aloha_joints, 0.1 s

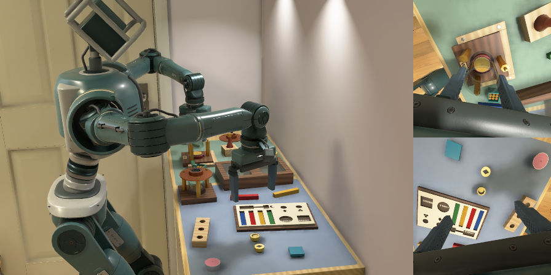R joints 117 67 -117 103 -80 86 97, 437 -359 1006, -1 1 -100, -90 -44 0, 110. L joints 101 65 -105 129 -89 83 -57, 346 243 956, 0 0 -100, 86 -51 0, 55. Torso joints 400. Base. Camera 182 -1576 1594, 10 94 -33, 99 -12 -3
[1.765, 1.134, -1.832, 2.260, -1.561, 1.452, -0.993, 0.50, 2.044, 1.170, -2.036, 1.796, -1.393, 1.507, 1.698, 1.00, 0.400, 0.000, 0.000, 0.000]

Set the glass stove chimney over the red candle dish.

[1.748, 1.120, -1.894, 2.252, -1.612, 1.393, -0.986, 0.48, 2.043, 1.170, -2.036, 1.796, -1.393, 1.507, 1.698, 1.00, 0.401, 0.000, 0.000, 0.000]
